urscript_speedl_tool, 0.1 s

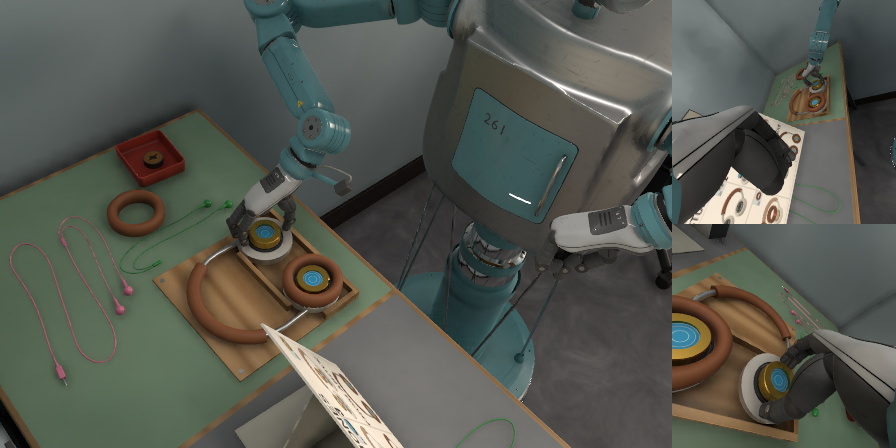R -31 927 772, 0 100 0, -90 0 -44, 67, tips 15 5 124, 21 87 125, 4 88 125. L 357 661 512, 0 100 0, 99 0 -14, 0, tips 21 -44 80, 18 -45 123, 6 -44 75. Base. Camera 969, 8 75 65, 99 -10 0

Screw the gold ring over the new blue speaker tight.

speedl(in_tool([0.003, -0.001, 0.004, 0.05, -0.01, -2.05]), a=5) # right
rq_move(75) # right
set_thumb([0.000, 0.000, 0.000]) # right
set_index([0.000, 0.000, 0.000]) # right
set_middle([0.000, 0.000, 0.000]) # right
speedl(in_tool([0.000, 0.000, 0.000, 0.00, 0.00, 0.00]), a=5) # left
rq_move(255) # left
set_thumb([0.000, 0.000, 0.000]) # left
set_index([0.000, 0.000, 0.000]) # left
set_middle([0.000, 0.000, 0.000]) # left
set_base([0.000, 0.000, 0.00])
